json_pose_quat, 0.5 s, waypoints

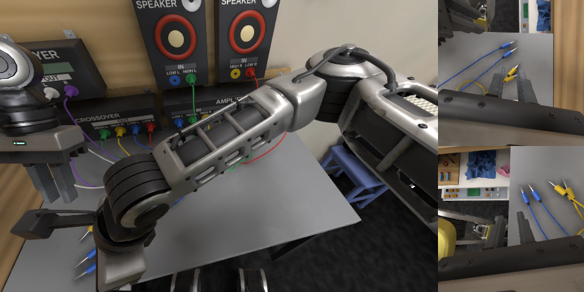R 153 188 900, -24 50 -83, 90 43 0, 23. L 251 282 959, -47 0 -89, 0 100 0, 23. Base. Head 0 49. Camera 118 0 1243, 66 0 -75, 0 -100 0
{"right": {"position": [0.153, 0.188, 0.900], "rotation": [0.248, -0.510, -0.809, -0.154], "gripper": 0.023}, "left": {"position": [0.251, 0.282, 0.959], "rotation": [0.240, 0.001, -0.971, 0.002], "gripper": 0.023}, "base": [0.000, 0.000, 0.000], "head": [-0.001, 0.855]}

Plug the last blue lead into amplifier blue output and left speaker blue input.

{"right": {"position": [0.152, 0.189, 0.900], "rotation": [0.249, -0.507, -0.811, -0.153]}, "base": [0.000, 0.000, 0.250]}
